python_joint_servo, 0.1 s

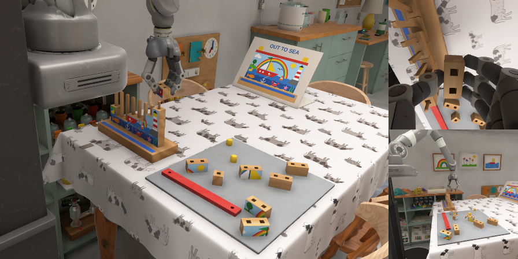R joints -36 42 -13 111 9 31 20, 528 212 213, 4 -1 -100, 96 -28 4, 25, tips 0 -25 176, 30 24 178, 0 23 178, -30 23 178. Torso joints 936. Base. Camera -275 -646 612, 68 59 -43, 68 -73 8
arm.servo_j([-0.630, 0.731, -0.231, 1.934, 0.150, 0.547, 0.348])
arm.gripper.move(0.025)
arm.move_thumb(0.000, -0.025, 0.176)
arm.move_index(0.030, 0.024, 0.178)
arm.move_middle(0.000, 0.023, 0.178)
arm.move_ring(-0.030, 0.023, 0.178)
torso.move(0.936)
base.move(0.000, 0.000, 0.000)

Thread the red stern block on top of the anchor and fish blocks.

arm.servo_j([-0.742, 0.689, -0.220, 1.944, 0.085, 0.586, 0.346])
arm.gripper.move(0.010)
arm.move_thumb(0.000, -0.014, 0.172)
arm.move_index(0.030, 0.017, 0.176)
arm.move_middle(0.000, 0.016, 0.176)
arm.move_ring(-0.030, 0.017, 0.176)
